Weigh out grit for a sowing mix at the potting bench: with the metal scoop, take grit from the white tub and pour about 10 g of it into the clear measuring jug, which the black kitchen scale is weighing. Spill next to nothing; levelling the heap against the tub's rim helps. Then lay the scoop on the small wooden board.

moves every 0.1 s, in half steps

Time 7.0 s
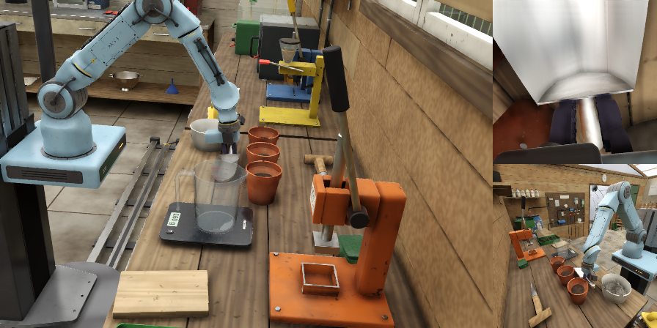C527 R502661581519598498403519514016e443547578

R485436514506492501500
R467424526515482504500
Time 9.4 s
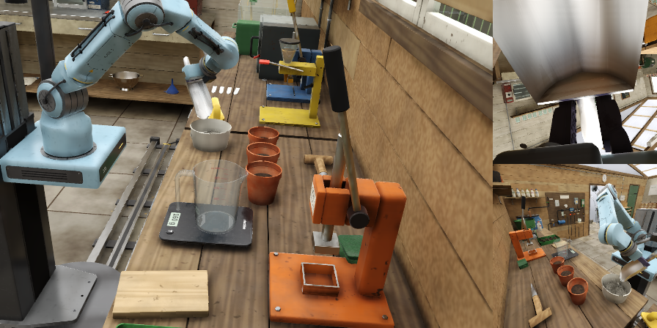C527 R464617637447562557427500432016e438547556

R517550504505502505500
R512556489
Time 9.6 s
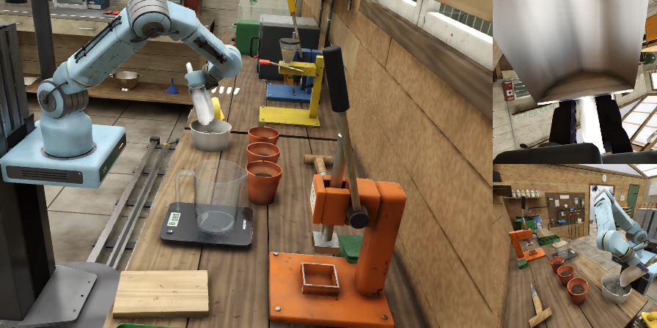C527 R466624637446560559426500433016e443552556

R509554487502500501500
R508548490
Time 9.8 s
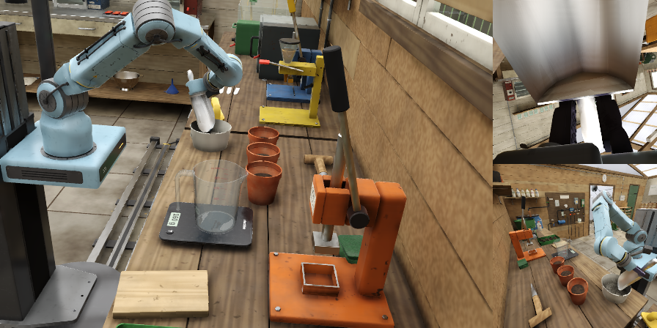C527 R467628636446560559426500433016e446556555

R508542492
R506534492497500497500
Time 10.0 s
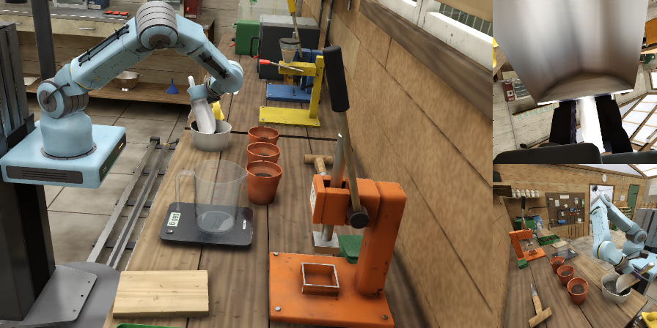C527 R468633635446560559426500432016e448559555

R504530493492500494500
R504526493489500490500e500496508
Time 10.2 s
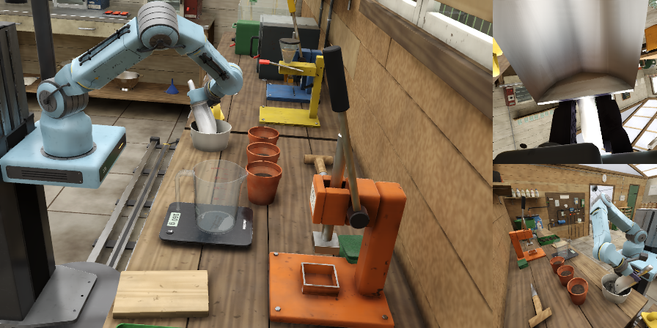C527 R468636634448563557426500432016e449559555

R506522492487500487500e495488514
R508522492482500486500e491480521
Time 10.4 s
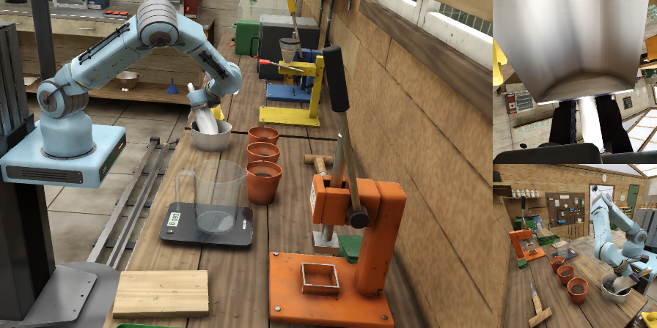C527 R469639633451569553426500433016e448558557

R508522492482500484500
R508520492484500483500
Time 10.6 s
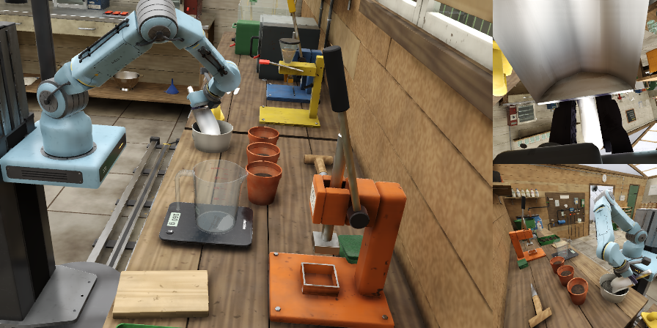C527 R470641633456575549426500433016e447555560

R508518490484500485500
R506518492484500485500
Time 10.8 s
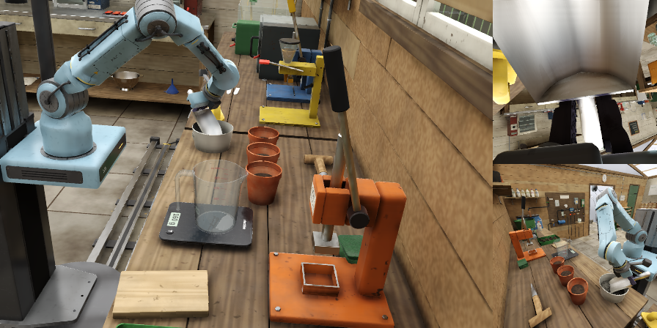C527 R471643632460580544426500433016e446553562

R506518492485500487500
R505514495485500487500
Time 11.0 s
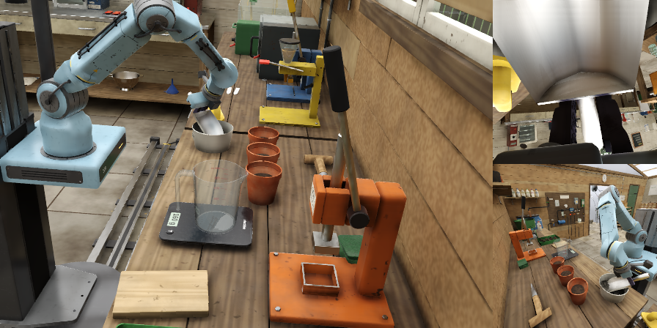C527 R471644631463584541426500432016e445551565

R505512495487500487500
R500508498487500487500
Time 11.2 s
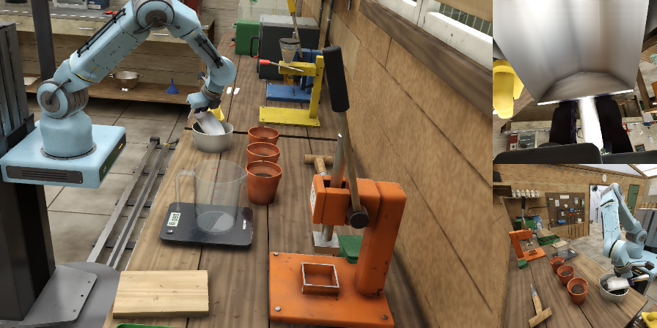C527 R472645630468588535426500433016e443549568

R497500503487500489500
R494486508
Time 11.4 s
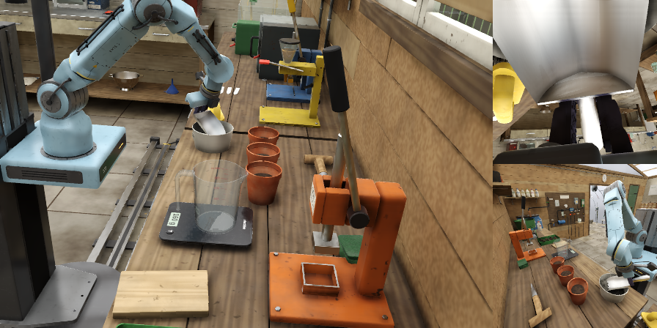C527 R471645631472591531426500433016e441546571

R494472508500500500500
R497458503511500510500
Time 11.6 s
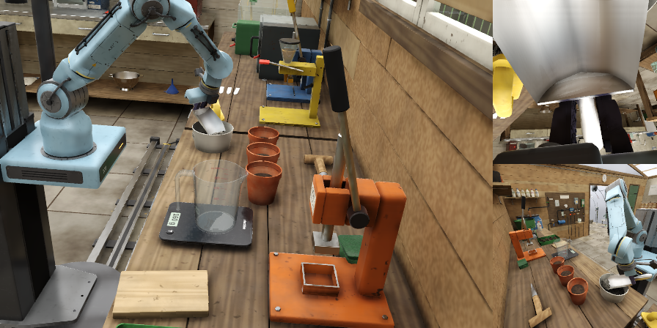C527 R470641631470590532426500433016e440545572

R501452498519500518500
R508456492521500520500
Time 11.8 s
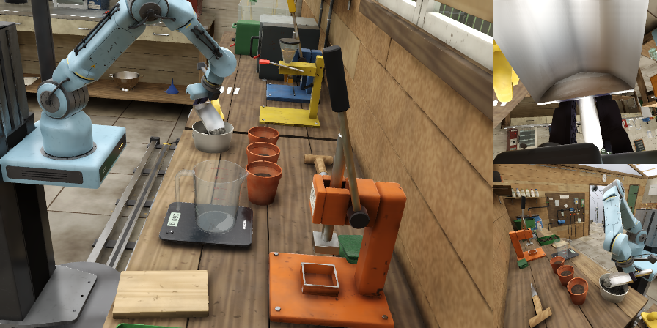C527 R471636631464585539426500433016e439545568

R510462491523500519500
R508470492521500518500
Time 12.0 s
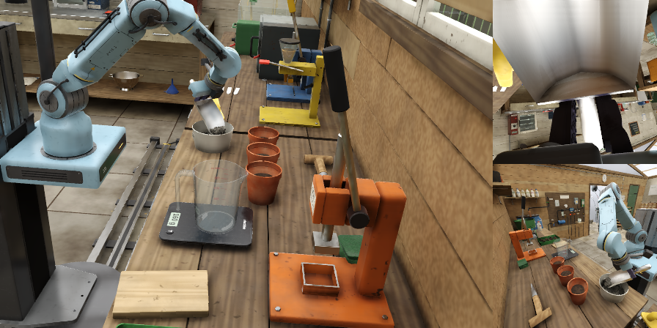C527 R472633630460580545426500433016e441547563

R506478492516500517500
R507480494516500515500
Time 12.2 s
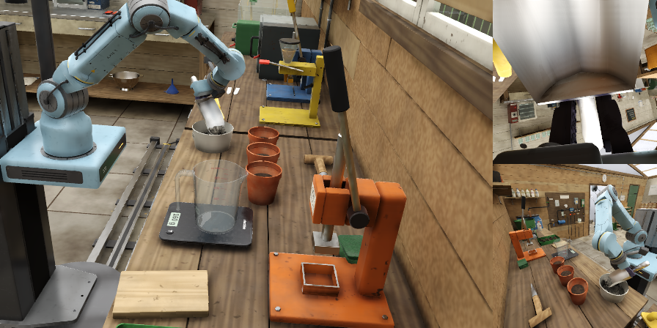C527 R473630629455574550426500433016e442550560

R507482494515500513500e515526470
R504486493513500511500
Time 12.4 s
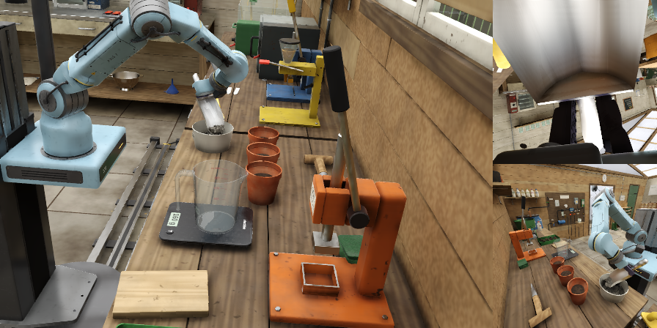C527 R473628628450567555426500433016e443552557

R505490495508500508500
hold
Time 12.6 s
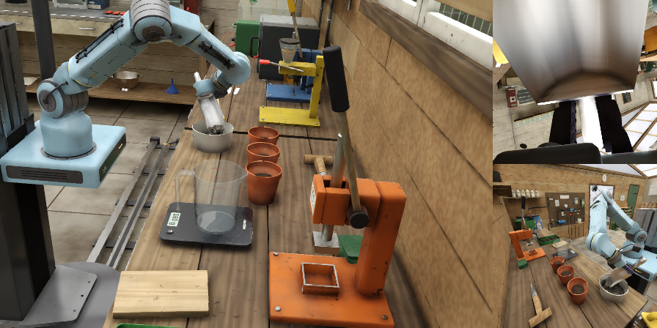C527 R474627628449565556426500433016e444554555

hold
R493502504495500495500
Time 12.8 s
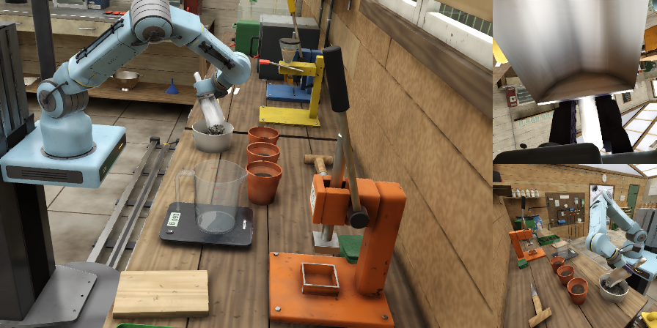C527 R474627628449565556426500433016e445554555

R488506511487500489500
R484510518479500480500
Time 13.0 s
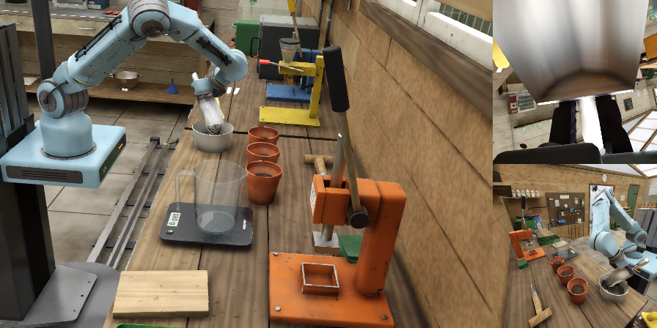C527 R473627629451569553426500433016e443552557

R482516519474500478500
R482518519473500476500
